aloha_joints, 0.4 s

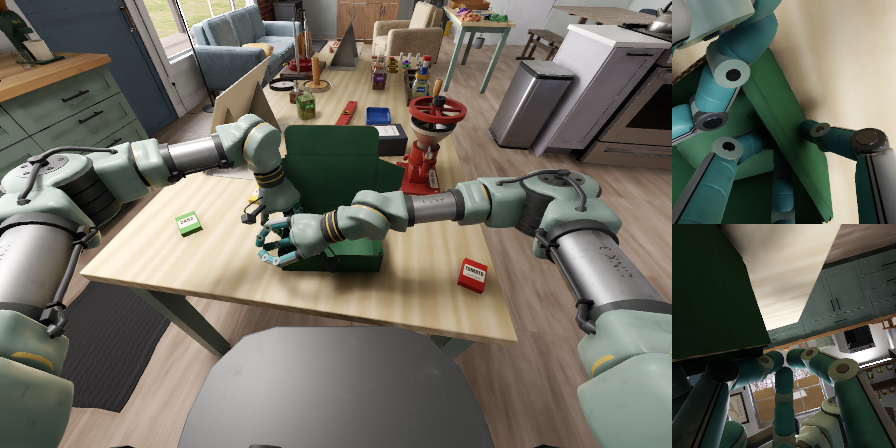R joints 83 23 -101 112 -117 20 144, 426 150 878, 4 89 -45, -66 36 66, 6, tips 0 -9 145, 10 6 146, -10 6 146. L joints 88 31 -90 91 -113 100 119, 511 110 831, -11 -17 -98, -1 99 -17, 10, tips 0 24 145, 5 -5 144, -7 -5 144. Torso joints 262. Base. Head 0 47. Camera 105 0 1297, 68 0 -73, 0 -100 0
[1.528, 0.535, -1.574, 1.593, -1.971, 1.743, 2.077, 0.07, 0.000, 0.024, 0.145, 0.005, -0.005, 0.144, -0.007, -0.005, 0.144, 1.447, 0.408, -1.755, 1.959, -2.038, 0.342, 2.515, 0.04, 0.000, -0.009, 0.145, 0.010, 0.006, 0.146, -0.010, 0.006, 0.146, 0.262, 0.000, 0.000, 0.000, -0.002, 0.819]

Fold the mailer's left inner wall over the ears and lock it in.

[1.573, 0.466, -1.650, 1.570, -2.025, 1.806, 2.104, 0.00, 0.000, 0.016, 0.142, -0.004, 0.003, 0.138, 0.002, 0.001, 0.138, 1.401, 0.412, -1.791, 1.922, -2.019, 0.297, 2.469, 0.07, 0.000, -0.015, 0.147, 0.010, 0.006, 0.146, -0.010, 0.006, 0.146, 0.262, 0.000, 0.000, 0.000, -0.001, 0.819]
